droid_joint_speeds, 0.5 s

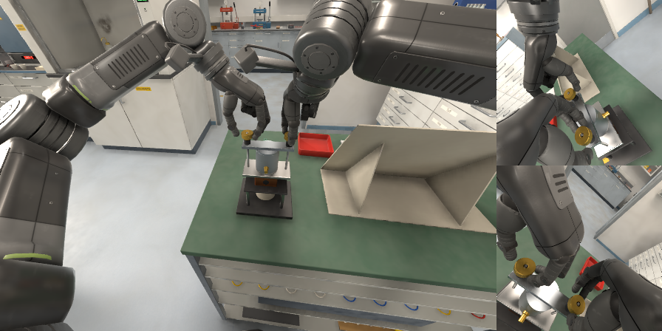R joints 122 13 -89 91 83 -82 68, 491 53 236, -1 0 -100, 98 22 -1, 29, tips 13 24 124, 24 68 125, 6 67 125, -10 43 56, -22 41 51. L joints 109 46 -76 90 119 -82 -28, 474 151 236, 0 1 -100, -20 98 1, 29, tips 15 -23 124, 25 -68 126, 6 -67 126, -10 -42 56, -22 -42 51. Torso joints 246. Base. Head 18 37. Camera 117 28 463, 71 24 -66, 30 -95 -2

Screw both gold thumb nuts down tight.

[-0.42, 0.10, 0.43, -0.38, 0.71, 0.20, -2.30, 0.66, 0.003, 0.001, 0.000, 0.000, 0.005, 0.000, 0.000, 0.003, 0.000, 0.000, -0.006, 0.016, -0.001, -0.002, 0.010, 0.42, 0.01, -0.39, 0.59, -0.97, -0.01, 2.40, 0.66, 0.000, -0.002, 0.000, -0.001, -0.001, 0.000, 0.000, -0.004, 0.000, 0.000, 0.001, 0.012, 0.001, 0.005, 0.016, 0.001, 0.000, 0.000, 0.000, 0.00, 0.00]
